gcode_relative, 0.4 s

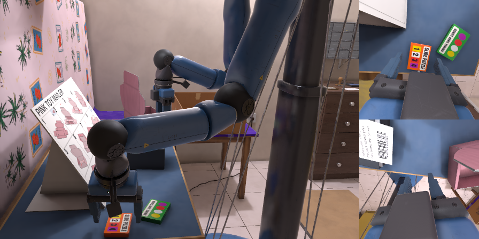R 342 -141 116, 0 0 -100, 32 -95 0, 44. L 492 355 45, -4 -31 -95, -99 11 0, 83. Base. Camera 455 960 467, -15 -94 -30, -99 15 3

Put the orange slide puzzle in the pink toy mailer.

T2 G91 G1 X0.2 Y0.0 Z-18.1
